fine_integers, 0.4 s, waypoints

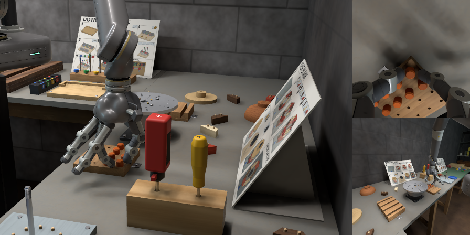R 567 39 44, 0 -1 -100, -34 -94 1, 22, tips 0 -24 176, 30 119 162, 0 21 178, -30 125 157. Camera 1241 -630 478, -57 76 -33, 80 61 3
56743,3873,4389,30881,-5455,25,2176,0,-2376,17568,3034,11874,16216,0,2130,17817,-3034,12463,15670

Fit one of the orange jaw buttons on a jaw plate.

56742,3866,4396,30883,-5457,27,0,0,-2000,17483,3034,12423,15640,0,1391,17638,-3034,12363,15770
